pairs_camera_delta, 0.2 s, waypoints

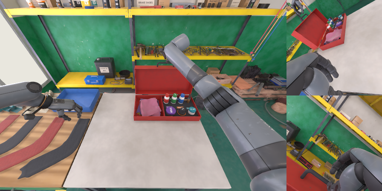R 167 -254 755, -1 50 87, 0 -87 50, 17, tips 17 33 122, 25 67 123, 6 66 123, -13 40 65. L -384 118 591, 0 74 67, -84 36 -40, 30, tips 17 -23 124, 26 -70 124, 6 -70 124, -13 -40 67. Base. Head 0 42. Camera 1461, 0 -74 -67

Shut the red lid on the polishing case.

R: position x=-1 y=+13 z=+20 grip=+10 thumb thumb_x=-1 thumb_y=-8 thumb_z=+2 index index_x=+0 index_y=+3 index_z=+0 middle middle_x=+0 middle_y=+3 middle_z=+1 ring ring_x=+0 ring_y=+0 ring_z=+2 | L: position x=+0 y=+0 z=+0 rotation rx=+0.0 ry=+0.3 rz=-0.4 grip=-1 thumb thumb_x=+0 thumb_y=+0 thumb_z=+0 index index_x=+0 index_y=+0 index_z=+0 middle middle_x=+0 middle_y=-1 middle_z=+0 ring ring_x=+0 ring_y=+0 ring_z=+0 | base forward=+1 left=+0 turn_left=+0.0 | head pan=-0.1 tilt=+0.0
